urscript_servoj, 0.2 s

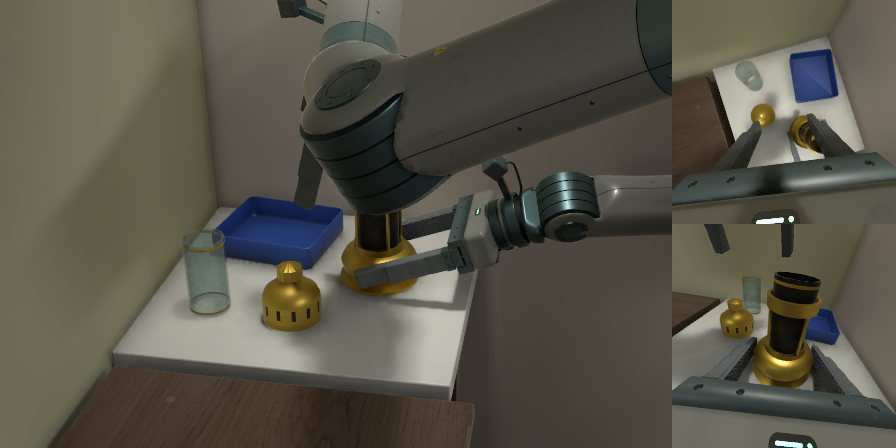R joints -8 10 -18 102 -22 -25 -148, 602 -170 29, 93 11 -35, 11 -99 0, 99. L joints 63 5 -75 87 47 -89 72, 642 -100 170, 28 -11 -95, -6 -99 9, 86. Torso joints 853. Base. Camera 238 948 675, 31 -84 -45, -94 -33 -4
servoj([-0.1467, 0.1749, -0.3064, 1.7879, -0.3918, -0.4310, -2.5913]) # right
rq_move(59) # right
servoj([1.0973, 0.0873, -1.3172, 1.5125, 0.8259, -1.5504, 1.2572]) # left
rq_move(83) # left
set_torso([0.853])
set_base([0.000, 0.000, 0.0000])

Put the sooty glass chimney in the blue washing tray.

servoj([-0.1456, 0.1732, -0.3063, 1.7856, -0.3924, -0.4308, -2.5913]) # right
rq_move(78) # right
servoj([1.1178, 0.0724, -1.4471, 1.6636, 0.7318, -1.4274, 1.0495]) # left
set_base([0.000, 0.000, 0.0001])
